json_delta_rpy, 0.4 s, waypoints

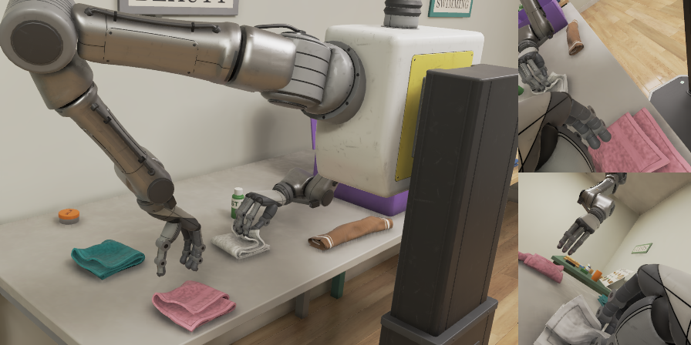R 466 -60 38, -1 63 -78, 6 78 63, 4, tips 17 42 133, 25 62 136, 6 63 136, -11 58 132. L 325 279 103, -8 14 -99, -7 99 15, 63, tips 12 -11 134, 25 -90 136, 7 -91 135, -12 -92 131. Base. Camera -529 952 667, 66 -69 -31, -71 -70 7

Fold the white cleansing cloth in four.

{"right": {"position": {"x": -1.0, "y": -2.6, "z": -0.6}, "rotation": {"roll": -4.7, "pitch": 0.4, "yaw": 0.0}, "grip": 0.16, "thumb": {"thumb_x": -1.1, "thumb_y": -8.5, "thumb_z": 1.0}, "index": {"index_x": -0.2, "index_y": 5.0, "index_z": -0.2}, "middle": {"middle_x": 0.1, "middle_y": 2.7, "middle_z": -0.7}, "ring": {"ring_x": 0.0, "ring_y": 9.8, "ring_z": -0.4}}, "left": {"position": {"x": 0.0, "y": 0.2, "z": 0.0}, "thumb": {"thumb_x": 0.1, "thumb_y": 0.3, "thumb_z": 0.0}, "index": {"index_x": 0.0, "index_y": -0.2, "index_z": 0.0}, "middle": {"middle_x": 0.0, "middle_y": 0.4, "middle_z": 0.0}, "ring": {"ring_x": 0.0, "ring_y": -0.2, "ring_z": 0.0}}, "base": {"forward": 0.0, "left": -0.1, "turn_left": 0.0}}
